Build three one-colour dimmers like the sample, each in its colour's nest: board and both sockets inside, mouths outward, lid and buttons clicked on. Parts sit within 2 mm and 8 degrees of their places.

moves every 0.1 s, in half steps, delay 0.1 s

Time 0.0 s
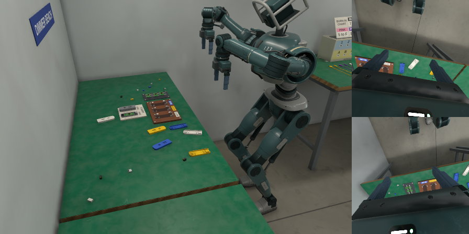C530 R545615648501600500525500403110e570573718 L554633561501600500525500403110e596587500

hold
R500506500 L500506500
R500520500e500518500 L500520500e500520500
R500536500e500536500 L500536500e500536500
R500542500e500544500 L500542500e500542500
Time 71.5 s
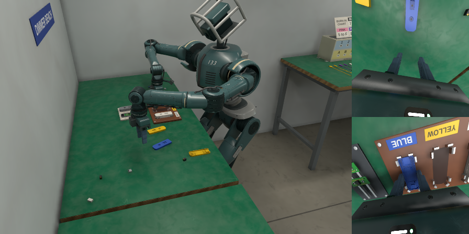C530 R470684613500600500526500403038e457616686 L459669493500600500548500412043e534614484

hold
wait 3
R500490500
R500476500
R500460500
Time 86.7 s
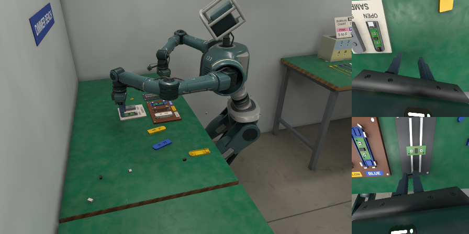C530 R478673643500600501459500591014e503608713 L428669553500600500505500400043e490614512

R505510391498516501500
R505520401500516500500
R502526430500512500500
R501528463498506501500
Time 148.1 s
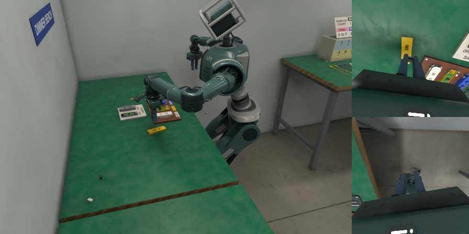C530 R531669721500600500587500550019e605626727 L470674549500600500469500595013e513615485

L531500620500504500500e427496568
L530500622502506501500e428494579
L531502620
L530508615501504498500
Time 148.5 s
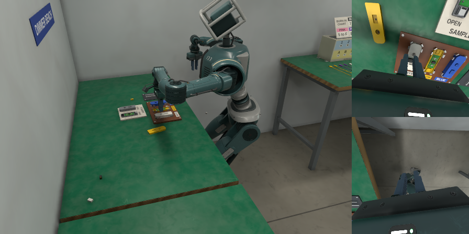C530 R531669721500600500587500550019e605626727 L477674576499600499472500596013e497614501

L527516606501504498500
L519524577
L510528543502502501500
L504520516
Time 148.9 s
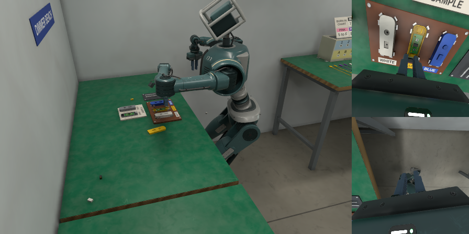C530 R530669721500600500587500550019e605626727 L482678595500600499474501597013e486615520

L501506504
L500500500
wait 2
L500506500
L500510500
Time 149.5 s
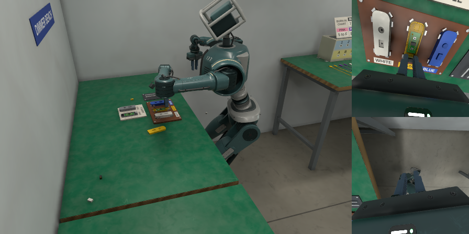C530 R530669721500600500587500550019e605626727 L482680597500600500475500597013e485617522

L500512500
L500510500
L500508500
L500506500
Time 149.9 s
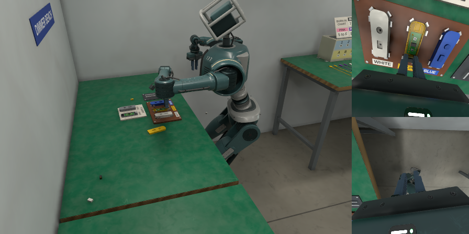C530 R531669721500600500587500550019e605626727 L482682597500600500475500597013e485618522

L500506500
hold
L500502500
L500502500
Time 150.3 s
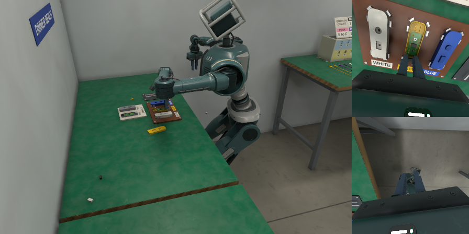C530 R531669721500600500587500550019e605626727 L482683597500600500475500597013e485619522

hold
hold
L500502500500500500510
L500500500500500500503
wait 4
L500492500
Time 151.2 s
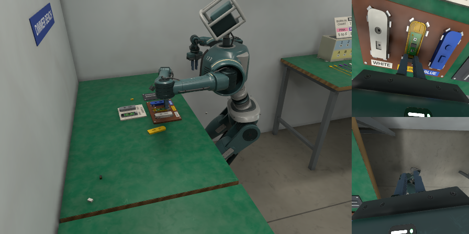C530 R531669721500600500587500550019e605626727 L482683597500600500475500597014e485619522

L500480500
L500462500
L500452500
L500460500
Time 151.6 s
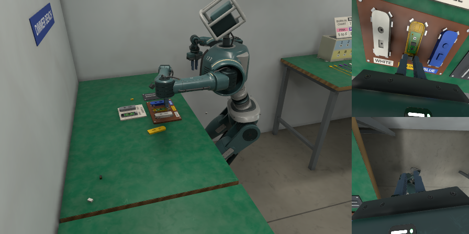C530 R530669721500600500587500550019e605626727 L482679597500600500475500597016e485616522

L500474500
L502488501
L500496500
hold
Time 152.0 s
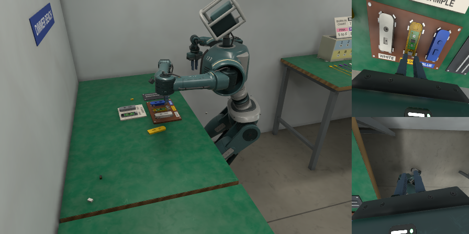C530 R531669721500600500587500550019e605626727 L482672597500600500475500597016e486613522

hold
hold
B498502495
B494506487
B489511477
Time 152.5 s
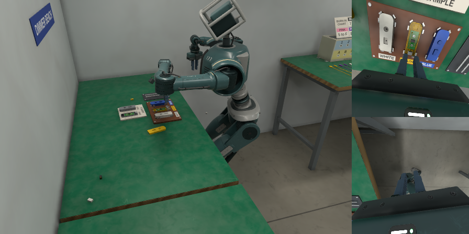C530 R531669721500600500587500549019e606626727 L482672597500600500475500597016e486613522

B484515467
B480519458
B477522450
B475525443
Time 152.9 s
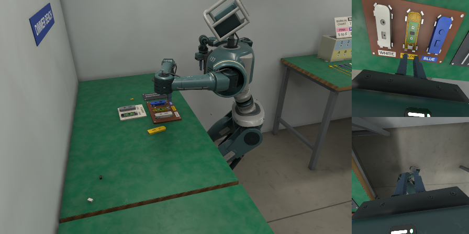C530 R549669718500600500591500541019e624626716 L488672599500600500485500599016e484613524

B472529436
B469532432
B467534426
B466535424
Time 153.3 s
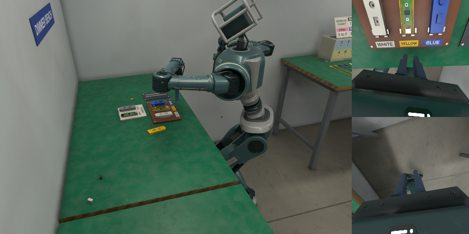C530 R582669707500600500597500522019e655626691 L500672602500600500504500600016e482613529

B466536422
B466537421
B466536422
B465536422
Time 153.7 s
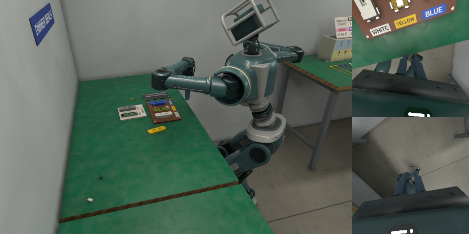C530 R620669684500600500600500498019e687626652 L515672602500600500528500596016e480613536

B467534426
B469532430
B471530435
B473527440
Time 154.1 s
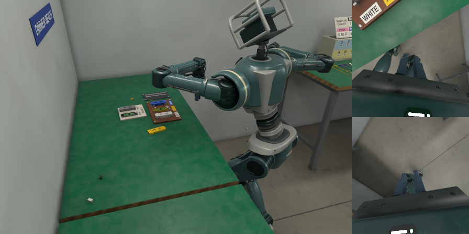C530 R650669655500600500597500476019e708626608 L530672599500600500549500587016e480613543

B477523447
B480520456
B484516465
B487512473
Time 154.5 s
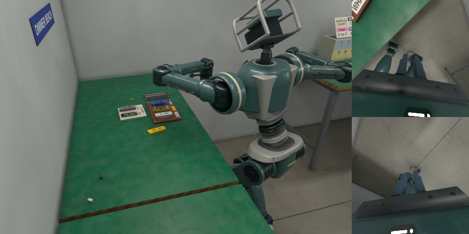C530 R667669630500600500592500460019e717626574 L539672595500600500563500578016e481613548

B492507482
B496503492
hold
hold
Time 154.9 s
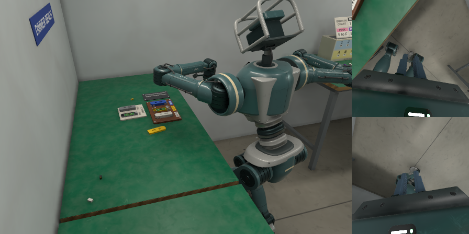C530 R673669620500600500589500454019e719626562 L543672593500600500567500574016e482613549

hold
hold
L482500490500492500529
L461500478500480500500
